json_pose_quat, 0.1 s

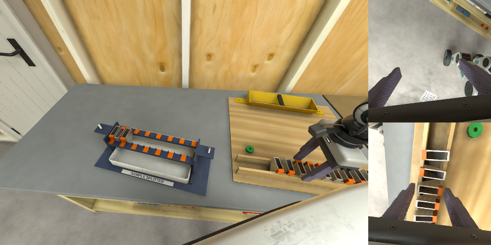R 233 -461 76, 0 0 -100, 90 -44 0, 64. L 180 450 235, 0 0 -100, 29 -96 0, 128. Base. Head -17 48. Camera 145 -23 540, 63 -20 -75, -30 -96 0
{"right": {"position": [0.233, -0.461, 0.076], "rotation": [0.000, 0.849, 0.528, 0.000], "gripper": 0.064}, "left": {"position": [0.180, 0.450, 0.235], "rotation": [0.000, -0.989, -0.147, 0.001], "gripper": 0.128}, "base": [0.000, 0.000, 0.000], "head": [-0.301, 0.846]}

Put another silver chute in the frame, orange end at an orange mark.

{"right": {"gripper": 0.031}, "head": [-0.299, 0.846]}
